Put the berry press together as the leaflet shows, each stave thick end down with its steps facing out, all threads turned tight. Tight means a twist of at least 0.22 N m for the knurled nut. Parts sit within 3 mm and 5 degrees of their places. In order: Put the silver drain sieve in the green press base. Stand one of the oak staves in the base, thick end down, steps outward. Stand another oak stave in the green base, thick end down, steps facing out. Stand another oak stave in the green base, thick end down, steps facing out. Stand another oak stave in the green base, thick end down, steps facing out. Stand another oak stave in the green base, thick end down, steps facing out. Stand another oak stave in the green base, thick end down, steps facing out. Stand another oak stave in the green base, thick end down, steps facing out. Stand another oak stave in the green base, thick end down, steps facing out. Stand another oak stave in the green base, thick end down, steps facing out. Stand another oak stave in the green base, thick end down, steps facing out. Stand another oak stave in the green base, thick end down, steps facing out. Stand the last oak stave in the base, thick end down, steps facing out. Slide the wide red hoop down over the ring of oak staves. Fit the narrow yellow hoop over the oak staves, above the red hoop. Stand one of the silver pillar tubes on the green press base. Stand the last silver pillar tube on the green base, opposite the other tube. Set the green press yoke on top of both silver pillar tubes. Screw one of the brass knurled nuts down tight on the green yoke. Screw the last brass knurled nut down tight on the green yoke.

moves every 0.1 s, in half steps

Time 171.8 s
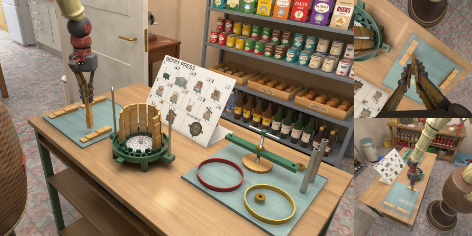C529 R419626509500600501400500509007e394466464

R546442398503468501500
R555450388502462499500
R561456386502458499500
R571466391500456500500
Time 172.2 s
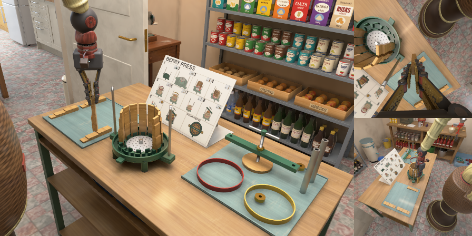C529 R431615485499600505402500480007e398455445

R580474398500456500500
R590486417500462500500
R596496439499468498500
R587508466499478498500
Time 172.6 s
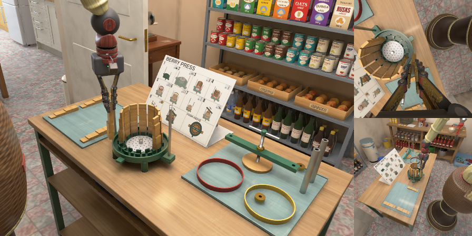C529 R451614469496600505411499454007e407454433

R568518486499490498500
R540520497
R515518500
R502512499
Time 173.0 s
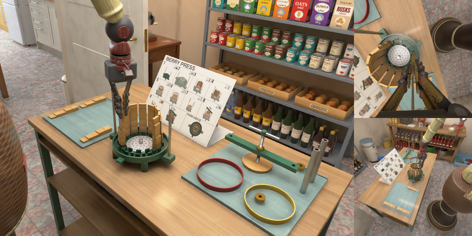C529 R459619469497600505412499452007e414459434

R499504498
hold
hold
R501498497
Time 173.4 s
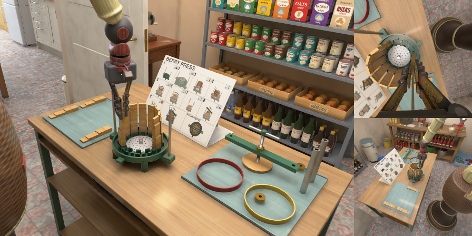C529 R459619469497600505412500452007e415460435

hold
R499498498
R498500501
R497504503
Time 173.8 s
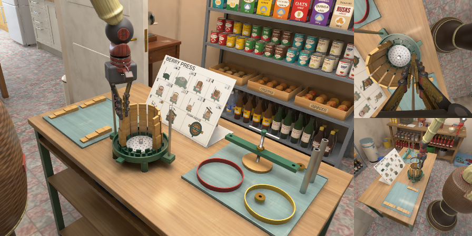C529 R459620469497600505412500452007e415460435

R495504504
R496504501
R499504498
R499504496
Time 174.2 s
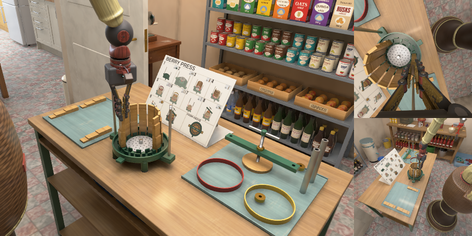C529 R459621470497600505412500452007e416461436

R499504496
R499504498
R499496496
hold
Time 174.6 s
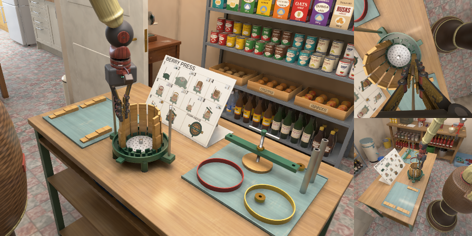C529 R459622470497600505412500452007e416462436

hold
hold
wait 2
R500496496
R502496493
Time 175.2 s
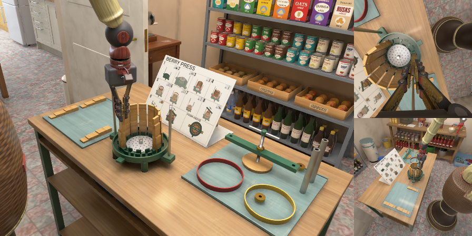C529 R459622470497600505412500452007e416461436

R502496493
R500498496
R499502496
R499506498
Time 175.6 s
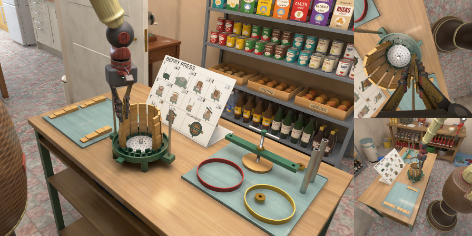C529 R459622469497600506412500452007e417462436

R499504498
R499500496
hold
hold
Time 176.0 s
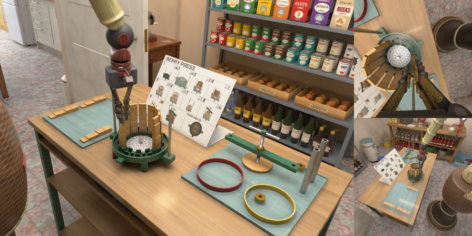C529 R459623469497600505412500452007e417462436

hold
hold
R497498499497500499500
R498502501
